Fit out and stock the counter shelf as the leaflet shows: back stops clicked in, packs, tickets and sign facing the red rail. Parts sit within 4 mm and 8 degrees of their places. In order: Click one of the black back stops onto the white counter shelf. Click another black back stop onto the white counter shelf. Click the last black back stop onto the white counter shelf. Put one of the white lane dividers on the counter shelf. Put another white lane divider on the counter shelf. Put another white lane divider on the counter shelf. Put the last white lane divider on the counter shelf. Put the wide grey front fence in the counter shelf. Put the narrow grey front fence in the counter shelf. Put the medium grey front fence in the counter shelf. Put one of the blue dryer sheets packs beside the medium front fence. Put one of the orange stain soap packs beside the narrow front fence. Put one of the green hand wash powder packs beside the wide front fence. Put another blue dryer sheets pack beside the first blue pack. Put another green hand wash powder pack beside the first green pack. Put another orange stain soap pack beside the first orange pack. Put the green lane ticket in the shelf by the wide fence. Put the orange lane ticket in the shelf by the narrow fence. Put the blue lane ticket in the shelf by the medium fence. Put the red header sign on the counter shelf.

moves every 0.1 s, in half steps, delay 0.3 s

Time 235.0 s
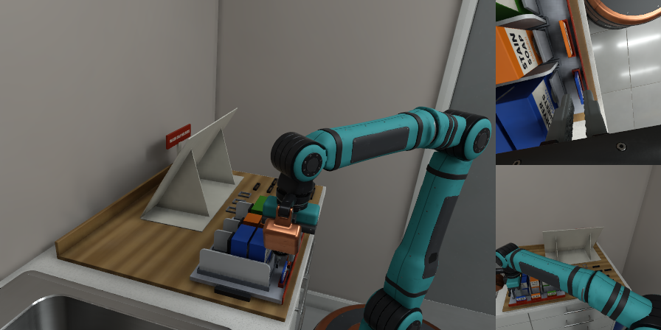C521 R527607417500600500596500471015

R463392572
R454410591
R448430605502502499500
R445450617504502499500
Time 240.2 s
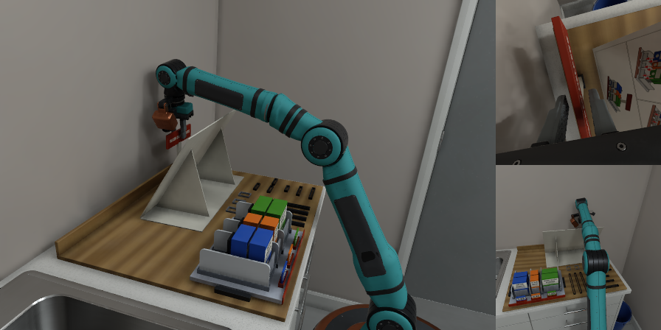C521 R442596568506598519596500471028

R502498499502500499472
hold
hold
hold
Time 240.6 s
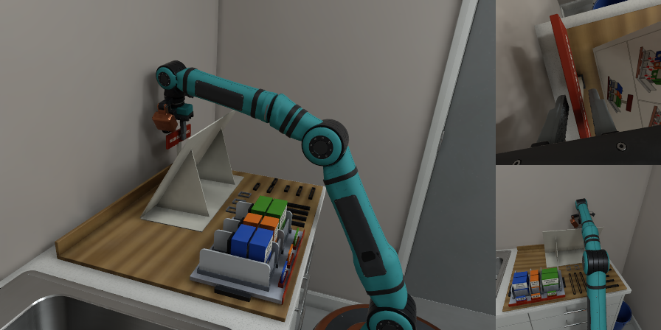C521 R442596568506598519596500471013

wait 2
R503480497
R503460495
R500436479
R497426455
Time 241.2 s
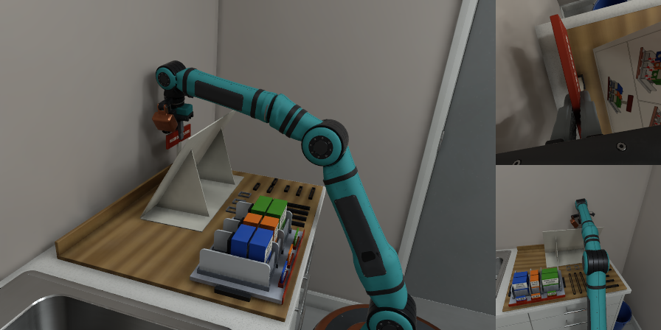C521 R442595568506598519596500471007

R491436415
R486454385
R482472365
R482484359
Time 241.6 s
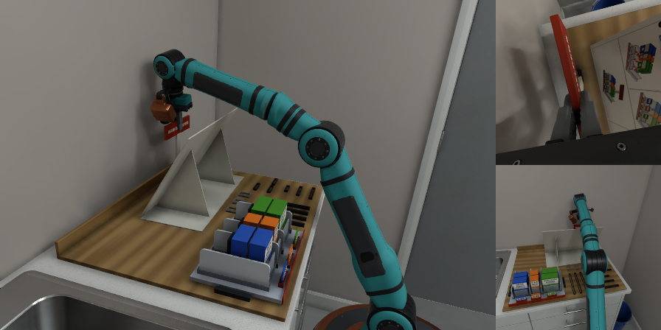C521 R440583558506598520596500471007

R482490359
R481492357
R483492357
R483494357
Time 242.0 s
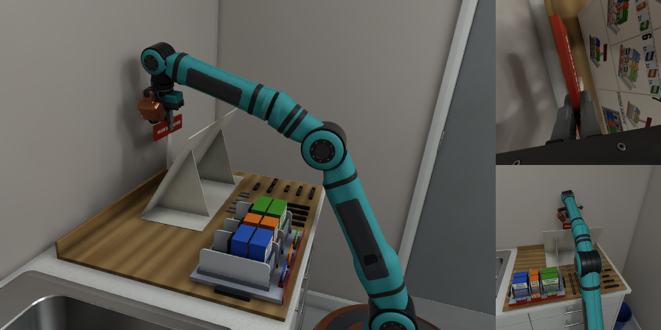C521 R437580535506598520596500471007

R484498359
R484502359
R486506360
R488508359
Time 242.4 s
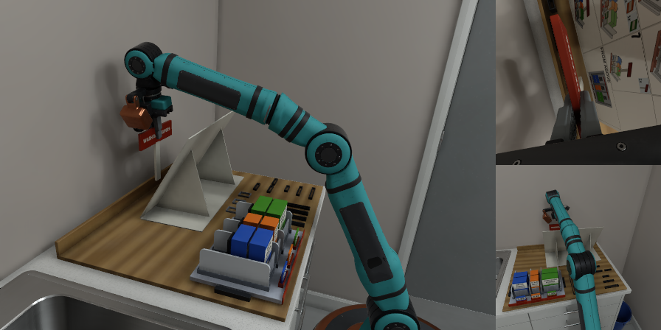C521 R433579509506598520596500471007

R488510359
R488510359
R489510361
R491508363
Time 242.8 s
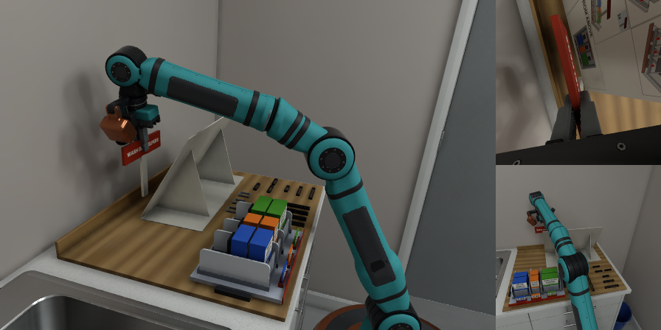C521 R430581482506598520596500471007

R499508368
R517506380
R557500413
R597492449
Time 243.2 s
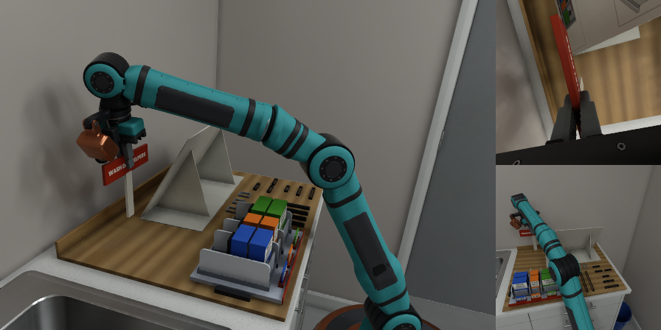C521 R428584456506598520596500471007

R629486484
R640484501
R641486509
R639488510
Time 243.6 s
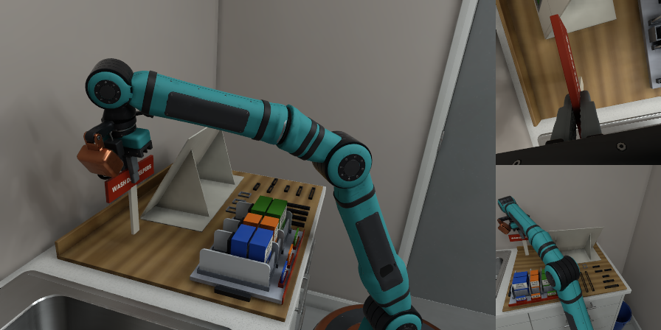C521 R443584443506598520596500471007

R636488509
R628488509
R609492509
R586498509500500500500
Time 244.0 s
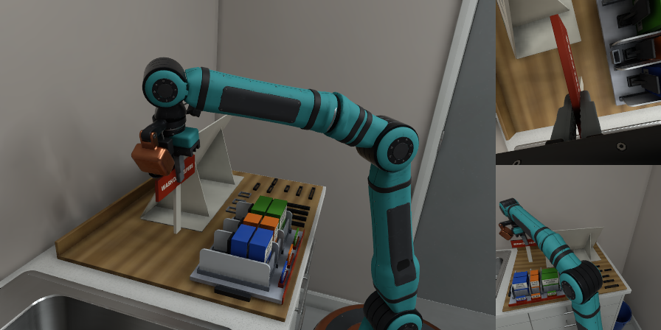C521 R469582445506598520596500471007

R560502505
R539504503
R520502502
hold
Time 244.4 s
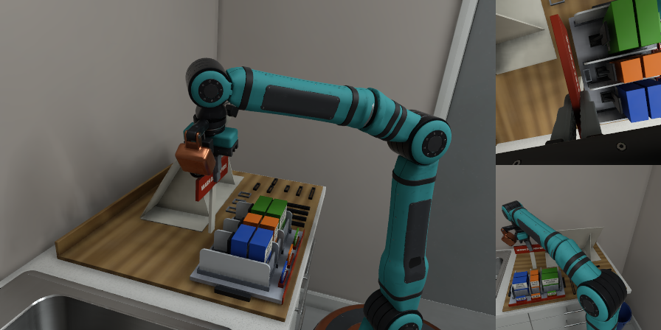C521 R487581446506598520596500471007

hold
hold
hold
hold
R502498501
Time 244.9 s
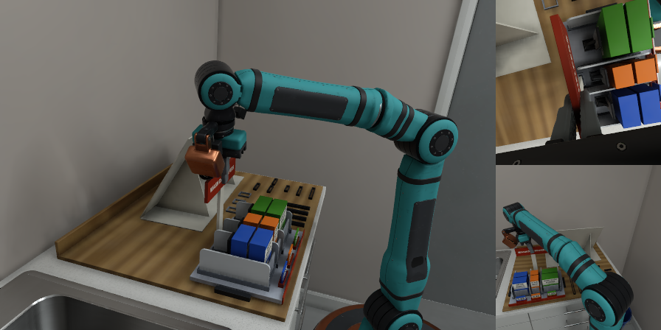C521 R489582446506598520596500471007

R503498503
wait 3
R502504501
R502514501
R502526501
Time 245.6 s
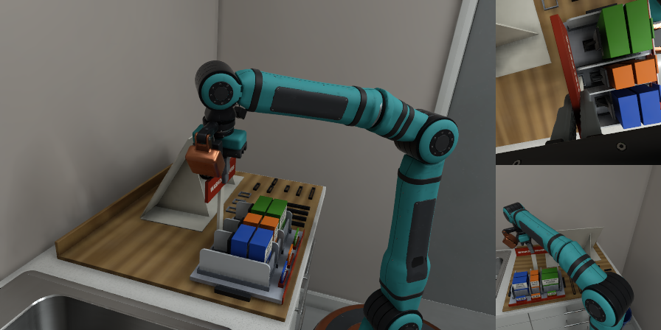C521 R489582446506598520596500471007

R502534501
R502534501
R502530501
R501520502
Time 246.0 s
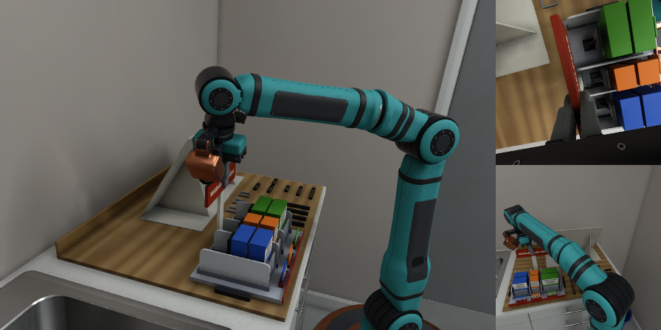C521 R489587447506598520596500471007

R501514502
hold
R502500501
hold
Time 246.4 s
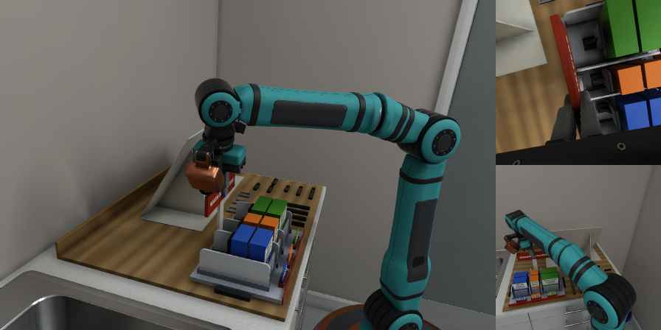C521 R489592447506598520596500471007

hold
hold
R502498501500500500515
hold
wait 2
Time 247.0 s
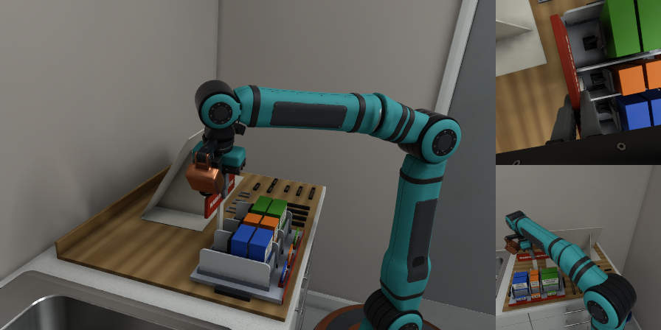C521 R489592447506598520596500471007

R502496501
R502482501
R502462501
R504434501
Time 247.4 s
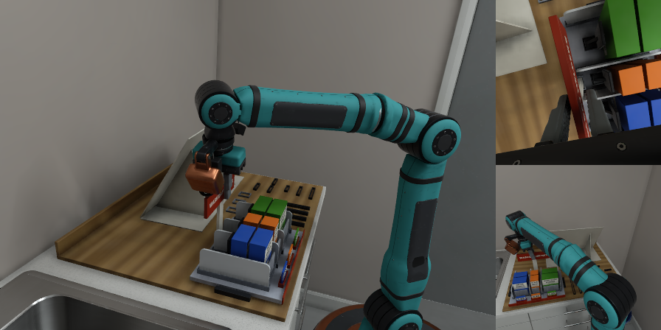C521 R489592447506598520596500471022

R514418498
R545426489
R579450478500500500540
R610474469500500500540
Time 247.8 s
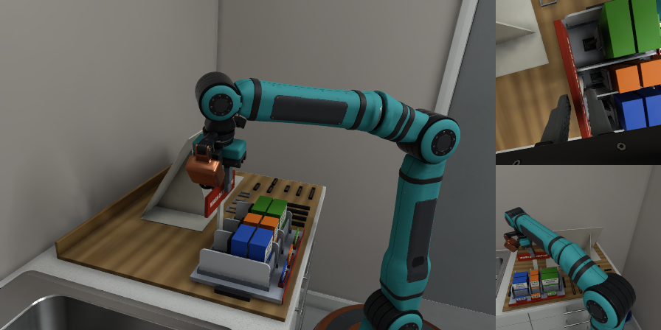C521 R489584447506598520596500471022

R624488462500500500540
R631496458500500500540
R633496456499500498537
R628498459
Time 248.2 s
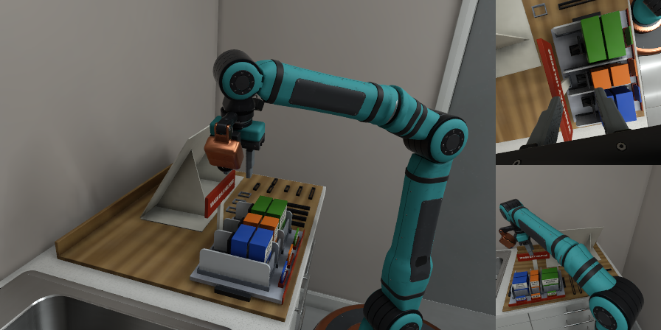C521 R507575441506598520596501471073

R619500466
R603502473
R584500479
R557498487
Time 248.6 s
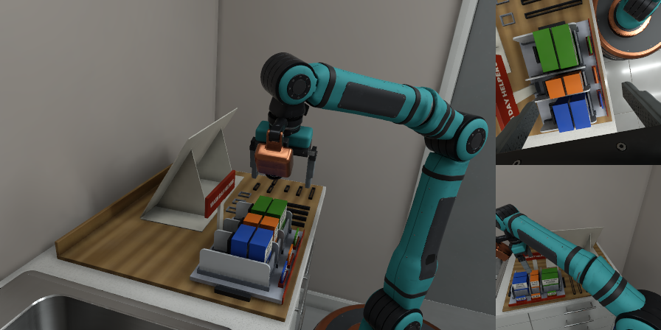C521 R528575434506598520596500471110

R537496491
hold
R508498498
hold
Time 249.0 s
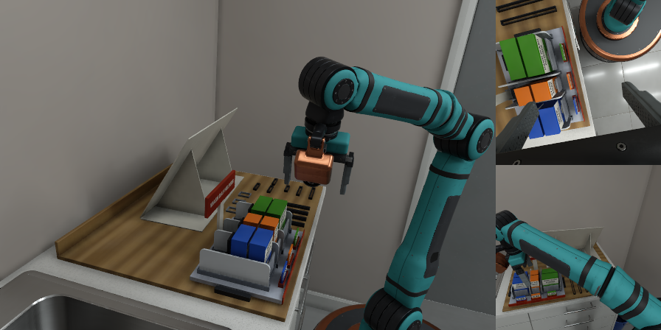C521 R542575430506598520596500471110

hold
hold
R502498501
hold
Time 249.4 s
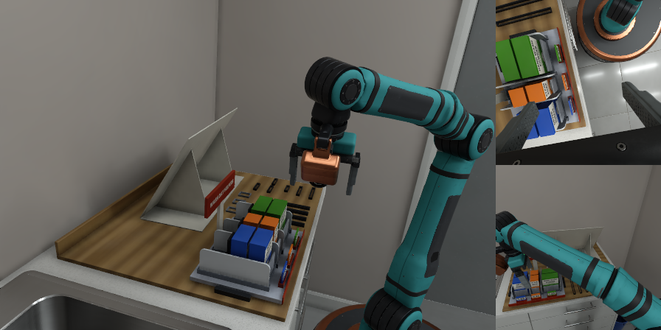C521 R544575430506598520596500471110

hold
hold
hold
hold
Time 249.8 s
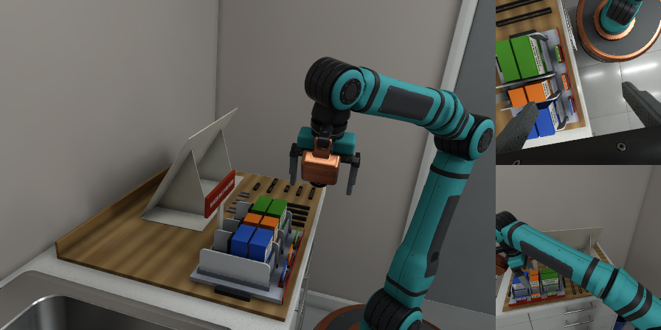C521 R544575430506598520596500471110

hold
hold
hold
hold
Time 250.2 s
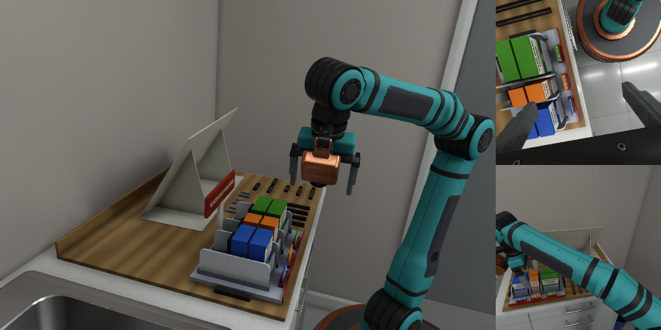C521 R544575430506598520596500471110

done
